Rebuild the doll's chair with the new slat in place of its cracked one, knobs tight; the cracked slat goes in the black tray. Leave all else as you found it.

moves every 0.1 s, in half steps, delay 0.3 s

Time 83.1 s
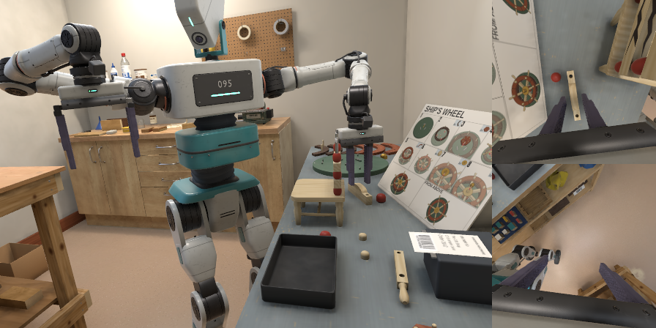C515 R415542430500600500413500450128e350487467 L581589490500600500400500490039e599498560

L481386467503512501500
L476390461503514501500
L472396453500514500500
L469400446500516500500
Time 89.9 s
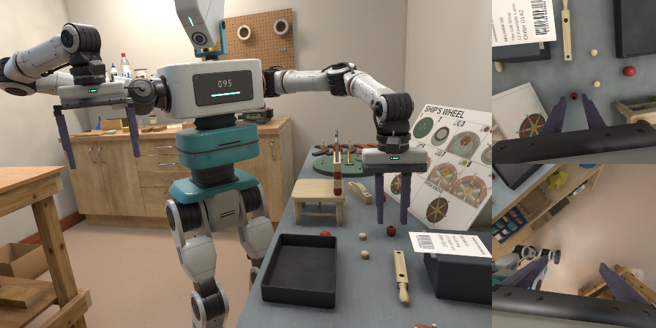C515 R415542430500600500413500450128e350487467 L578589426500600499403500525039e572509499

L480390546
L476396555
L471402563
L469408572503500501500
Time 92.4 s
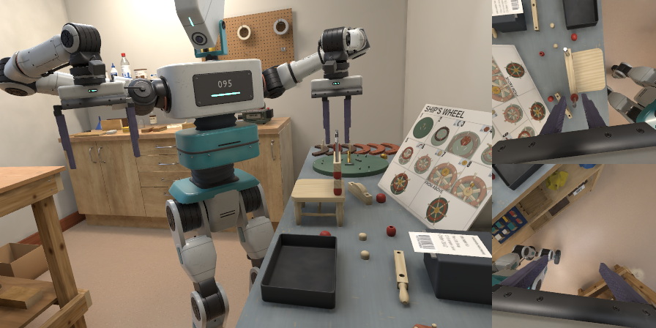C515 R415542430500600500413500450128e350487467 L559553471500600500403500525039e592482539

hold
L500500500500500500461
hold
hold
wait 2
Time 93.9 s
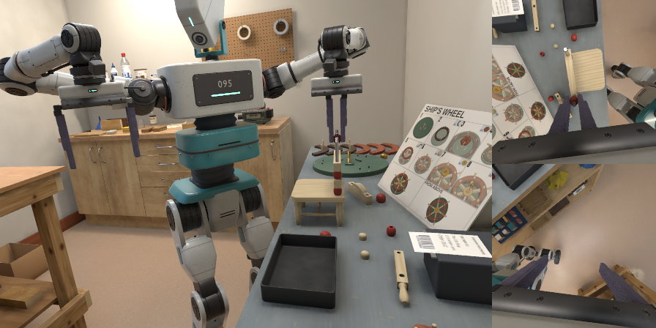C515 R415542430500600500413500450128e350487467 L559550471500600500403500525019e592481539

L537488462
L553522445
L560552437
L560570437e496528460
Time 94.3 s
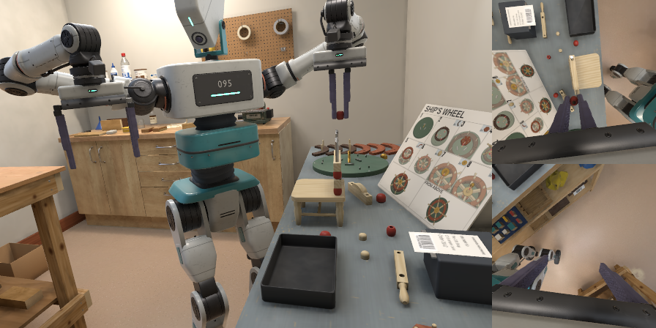C515 R415542430500600500413500450128e350487467 L562533468500600500403500525019e590476538

L557582440
L555586444
L550592448
L545596451
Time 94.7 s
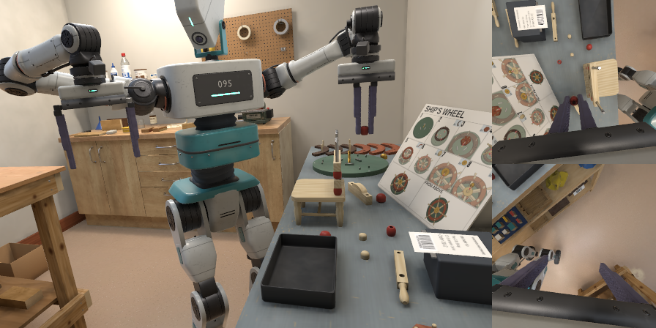C515 R415542430500600500413500450128e350487467 L573543456499600501403499525019e588481529

L539600458
L534604465
L526610471
L517610480
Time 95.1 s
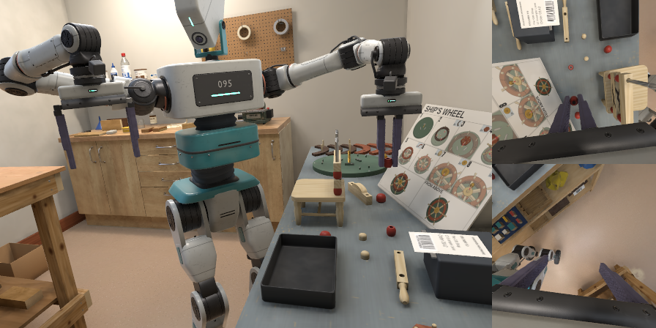C515 R415542430500600500413500450128e350487467 L585565444499600501403499525019e586491519

L508598489
L503580496
L500554500
L500532500498498501520
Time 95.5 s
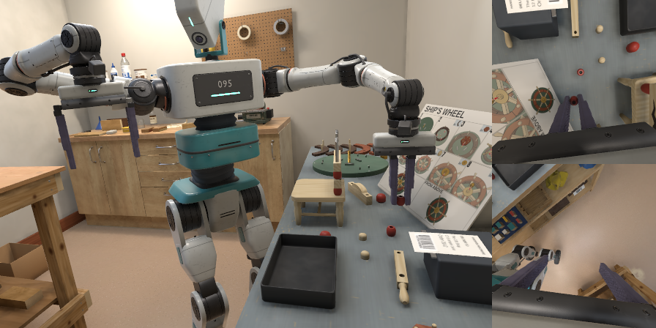C515 R415542430500600500413500450128e350487467 L590589438500600501403500525019e583504512

L502514499
L500504500500500500500
hold
hold
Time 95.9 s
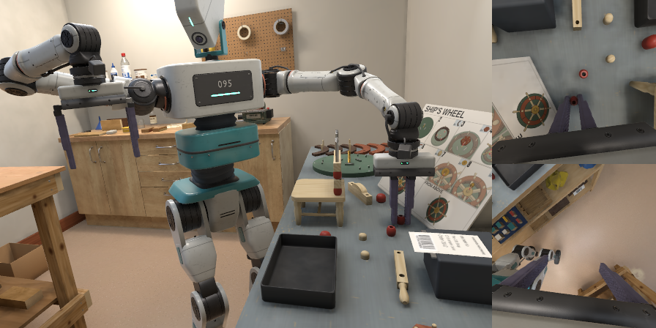C515 R415542430500600500413500450128e350487467 L590599438500600500403500525019e582511510

hold
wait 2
L500468500e504476503
L500436500
L498408501
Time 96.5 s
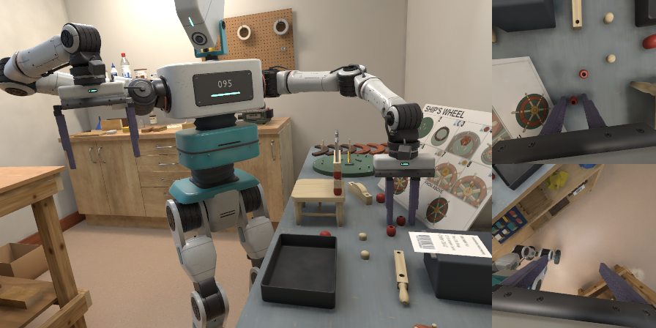C515 R415542430500600500413500450128e350487467 L590600438500600500403500525039e582511510

L493394504
L486386507
L478388513
L469390518
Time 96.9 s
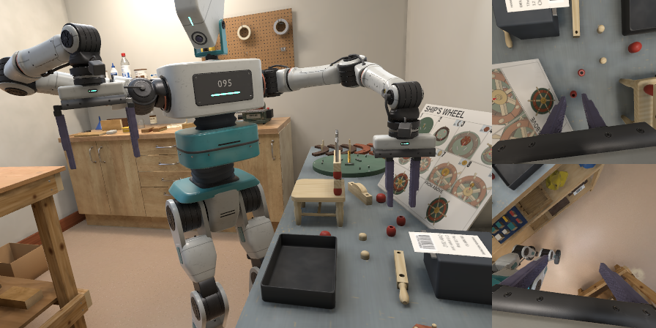C515 R415542430500600500413500450128e350487467 L589584438500600500403500525039e583504512

L462394521
L453398528e496442524
L446404531
L437412536
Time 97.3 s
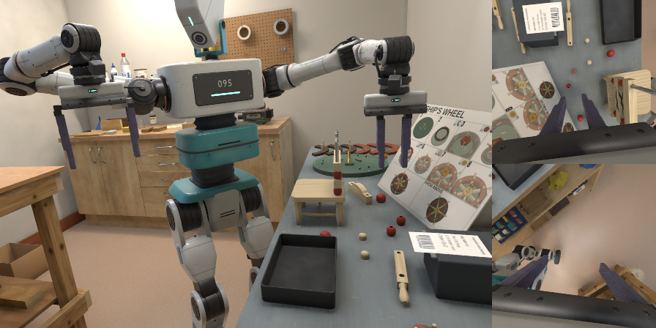C515 R415542430500600500413500450128e350487467 L585562441500600499403500525039e585492516

L429420537
L427438541
L427462541
L441498534
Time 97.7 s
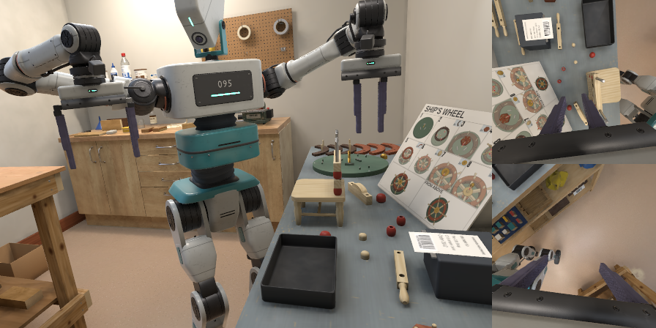C515 R415542430500600500413500450128e350487467 L571539449500600499403500525039e584480522

L460526522
L480534510
L495528503
L498516501
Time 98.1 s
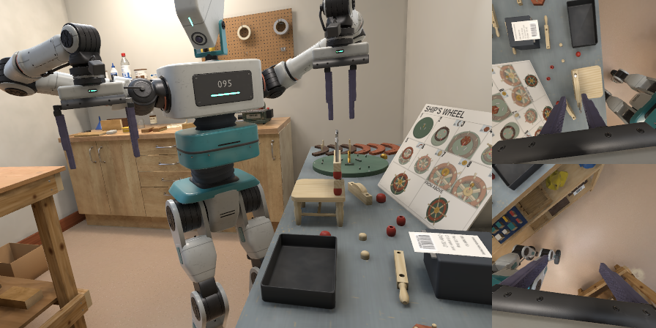C515 R415542430500600500413500450128e350487467 L557533457500600499403501525039e584474527

hold
hold
hold
L502530499e502504499
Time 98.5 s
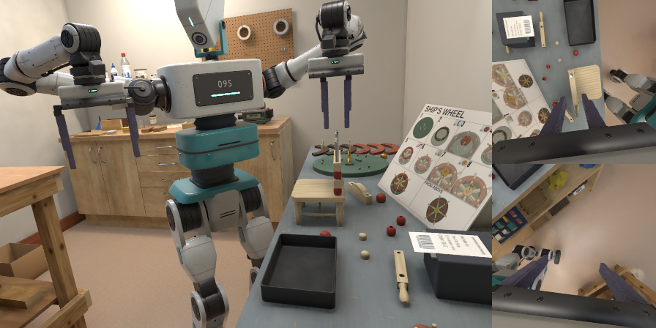C515 R415542430500600500413500450128e350487467 L556538458500600500403500525039e585476527

L502564499
L500584500
L500590500
L500574500
L500550500
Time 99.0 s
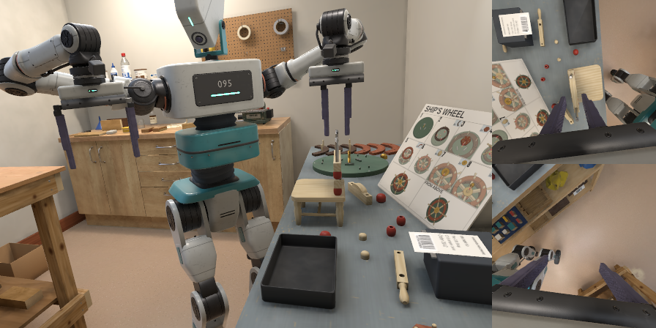C515 R415542430500600500413500450128e350487467 L556545458500600500403500525039e586478527

L500524500
hold
hold
L499498498500500500461
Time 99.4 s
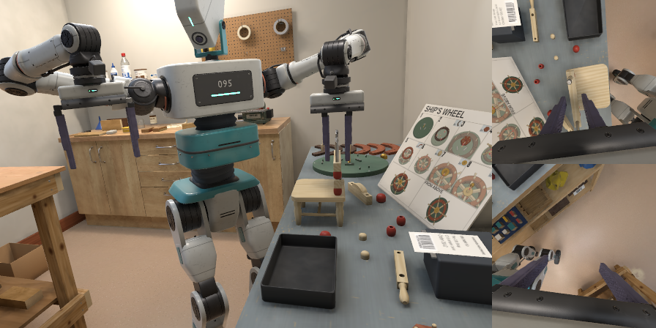C515 R415542430500600500413500450128e350487467 L556560458500600500403500525039e588485525

hold
L500500500
hold
hold
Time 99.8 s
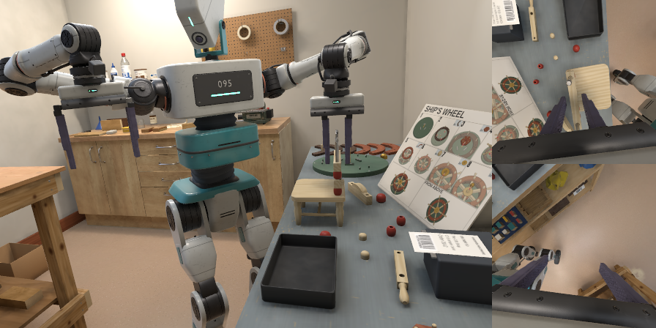C515 R415542430500600500413500450128e350487467 L556562458500600500403500525039e588485525

hold
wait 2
L500464500
L500424500
L500392500e485452510
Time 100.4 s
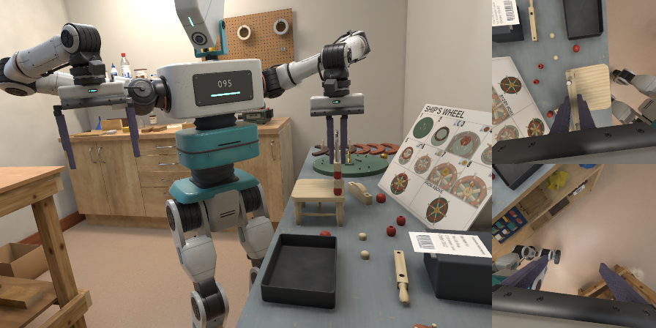C515 R415542430500600500413500450128e350487467 L556562458500600500403500525017e588485525

L499380503
L500386518500502500500
L502404539502504499500
L503430568502508499500
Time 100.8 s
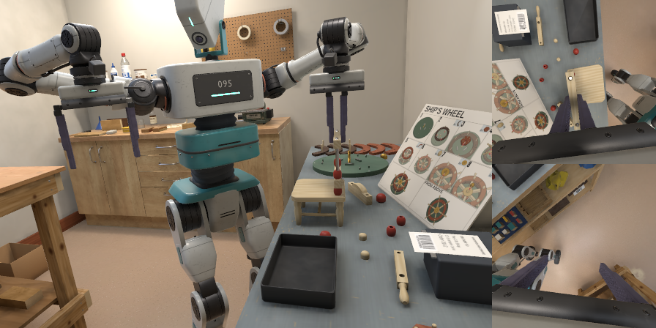C515 R415542430500600500413500450128e350487467 L556544458500600500403500525017e587479527

L503460590500512500500
L503500601500516500500
L503536601503518501500e531526585
L503566588503518501500
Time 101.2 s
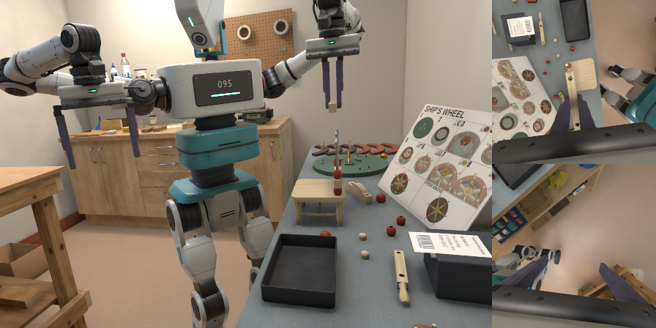C515 R415542430500600500413500450128e350487467 L556526466500600500404500528017e586472534

L503586572503518501500
L502600557503518501500
L503606546501518502500
L502610535500516500500e513548531
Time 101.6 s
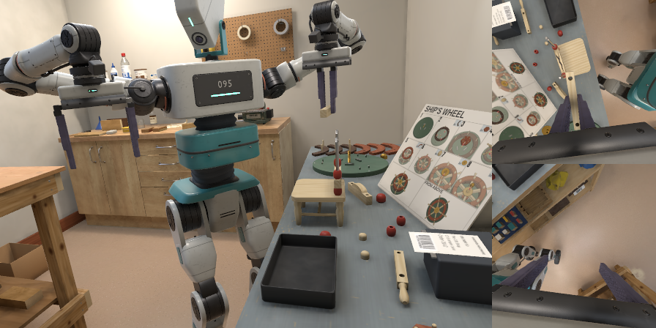C515 R415542430500600500413500450128e350487467 L557534489500600499409501542017e593477552

L500612527500514500500e509538522
L500612518500510500500
L500612513500506500500
L500612509
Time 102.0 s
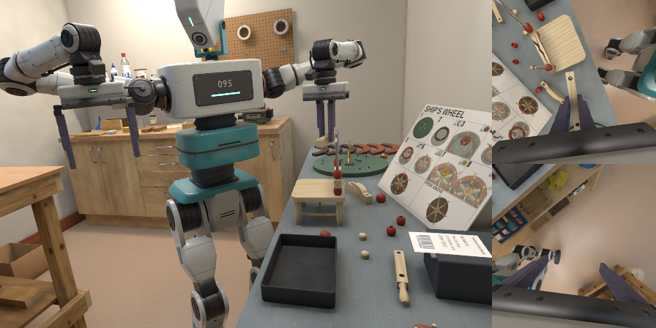C515 R415542430500600500413500450128e350487467 L558555498500600500415500552017e598489562

L500608504
L500596500
L500578500e503524483
L500552500e502514490
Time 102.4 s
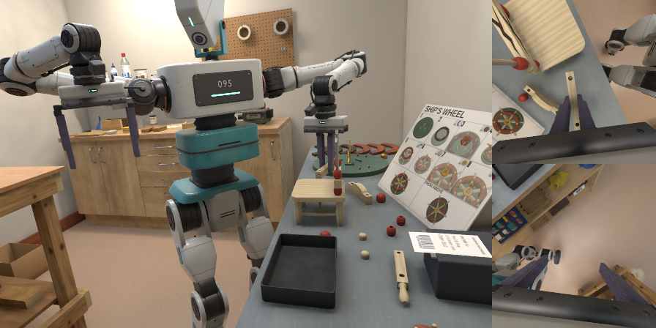C515 R415542430500600500413500450128e350487467 L558583501500600501417500557017e599498562

Re501496502 L500528500498500501522e502508495
L500512500
hold
hold
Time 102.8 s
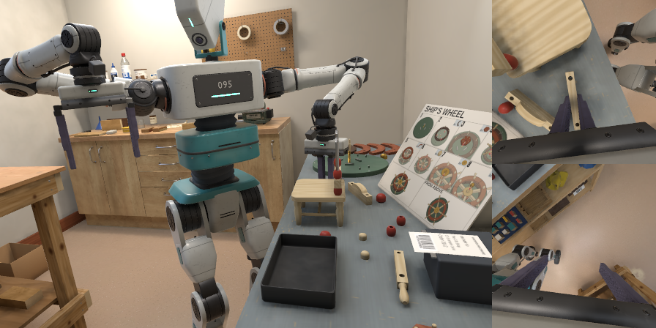C515 R415542430500600500413500450128e350488467 L558599501500600500417500556017e600504558

hold
hold
hold
hold
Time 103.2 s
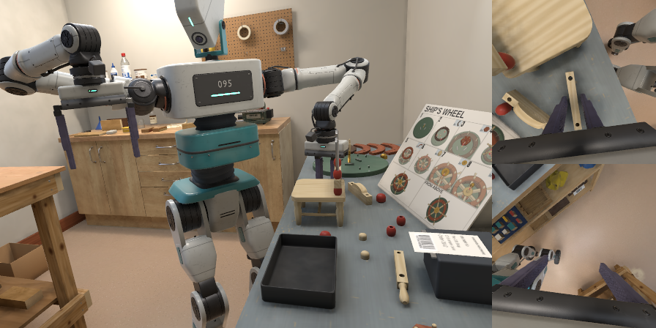C515 R415542430500600500413500450128e350487467 L558600501500600500417500556039e600505558

L500466500
L500428500
L499400498
L498384492
L498378483502498499500e494450496
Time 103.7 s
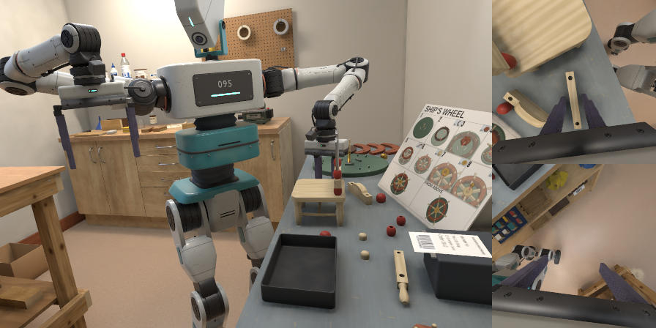C515 R415542430500600500413500450128e350487467 L558597501500600500417500556039e600504559

L498378474502496499500e491444482
L497382463502492499500e489446470
L495386453502486499500e487446455
L495390440500484500500e481442445
